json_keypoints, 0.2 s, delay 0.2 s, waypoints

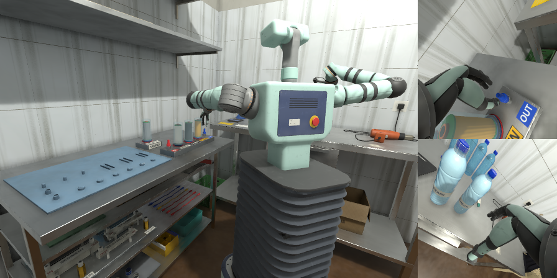R 269 -506 313, 0 0 -100, 50 -87 1, 81, tips 13 -10 103, 18 89 104, 3 90 105. L 683 142 115, 1 -4 -100, -95 -32 0, 32, tips 12 -17 104, 20 -61 105, 5 -62 105. Base. Camera -661 590 393, 91 -33 -26, -33 -94 3
{"right": {"points": [268.8, -505.4, 433.4, 244.2, -462.3, 313.1, 294.5, -549.4, 313.6], "thumb": [12.6, -10.4, 103.3], "index": [17.8, 89.0, 104.3], "middle": [3.4, 89.6, 105.3]}, "left": {"points": [681.3, 146.5, 235.1, 658.4, 133.9, 115.1, 707.7, 150.4, 115.3], "thumb": [12.2, -17.0, 104.2], "index": [20.0, -61.4, 105.2], "middle": [5.5, -61.8, 105.3]}, "base": [0.0, 0.0, 0.000]}

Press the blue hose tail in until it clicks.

{"right": {"points": [269.1, -506.1, 433.2, 244.0, -462.9, 313.1, 295.4, -549.4, 313.4]}, "left": {"points": [681.5, 146.4, 250.6, 658.4, 133.6, 130.7, 707.7, 150.5, 130.7], "thumb": [12.4, -15.9, 104.2], "index": [20.8, -60.8, 105.2], "middle": [5.4, -61.9, 105.2]}, "base": [-0.4, 0.1, -0.001]}
